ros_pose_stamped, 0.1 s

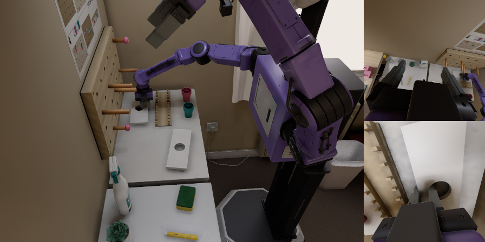R 610 -449 756, 0 0 -100, 100 1 0, 24. L 491 185 1484, 71 0 -71, 0 -100 0, 94. Base. Camera 465 750 1723, -4 -74 -67, -100 6 -2
right_pose: {position: {x: 0.6098, y: -0.4486, z: 0.7560}, orientation: {x: -0.704, y: -0.710, z: 0.001, w: 0.000}}
right_gripper: {position: 0.0236}
left_pose: {position: {x: 0.4905, y: 0.1850, z: 1.4839}, orientation: {x: -0.923, y: 0.001, z: -0.384, w: 0.000}}
left_gripper: {position: 0.0940}
base: {forward: 0.0000, left: 0.0000, turn_left: 0.000}

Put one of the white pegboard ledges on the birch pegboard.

right_pose: {position: {x: 0.6079, y: -0.4478, z: 0.7738}, orientation: {x: -0.704, y: -0.711, z: 0.000, w: 0.001}}
right_gripper: {position: 0.0000}
left_pose: {position: {x: 0.4908, y: 0.1852, z: 1.4839}, orientation: {x: -0.923, y: 0.001, z: -0.384, w: 0.000}}
